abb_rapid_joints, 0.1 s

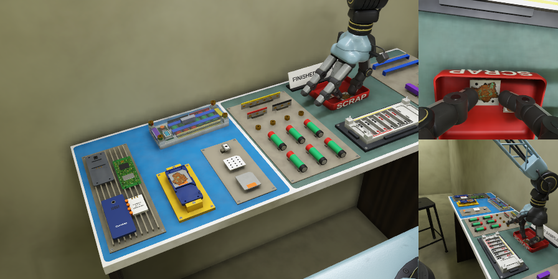R joints 44 64 20 71 -19 51 -115, 756 -435 28, 0 7 -100, -6 100 7, 25, tips 0 -25 176, 30 125 157, 0 23 178, -30 123 159. Torso joints 549. Base. Camera -24 287 670, 73 -28 -62, -40 -91 -7
MoveAbsJ [44.2,63.7,20.2,70.5,-19.2,51.1,-115.4], vmax, fine, tool0;
g_MoveTo 25.1;
Set_thumb [0.0,-25.1,175.6];
Set_index [30.3,125.2,156.5];
Set_middle [0.0,23.3,178.0];
Set_ring [-30.3,123.0,158.5];
Set_torso [549.0];
Set_base [0.0,0.0,0.0];

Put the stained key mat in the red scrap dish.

MoveAbsJ [44.4,62.2,20.5,71.0,-18.9,52.1,-115.4], vmax, fine, tool0;
g_MoveTo 28.8;
Set_thumb [0.0,-27.1,175.6];
Set_index [30.3,124.2,157.2];
Set_middle [0.0,25.3,178.0];
Set_ring [-30.3,125.8,156.5];
Set_base [0.1,0.0,0.0];
